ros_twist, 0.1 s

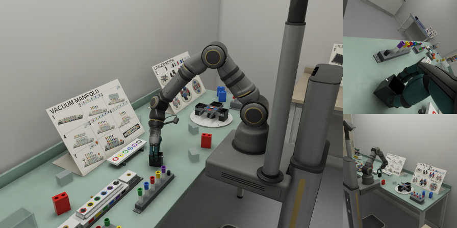R 390 204 849, 0 1 -100, -30 95 1, 30, tips 12 17 105, 20 60 106, 6 60 106. Base. Camera -200 1023 1523, 48 -76 -43, -85 -52 -1

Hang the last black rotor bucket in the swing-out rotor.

twist: {linear: {x: 0.000, y: 0.000, z: 0.000}, angular: {x: 0.00, y: 0.00, z: 0.00}}
gripper: {position: 0.017}
thumb: {thumb_x: -0.001, thumb_y: 0.046, thumb_z: -0.007}
index: {index_x: -0.003, index_y: -0.020, index_z: -0.003}
middle: {middle_x: 0.000, middle_y: -0.015, middle_z: -0.006}
cmd_vel: {linear: {x: 0.000, y: 0.000}, angular: {z: 0.00}}
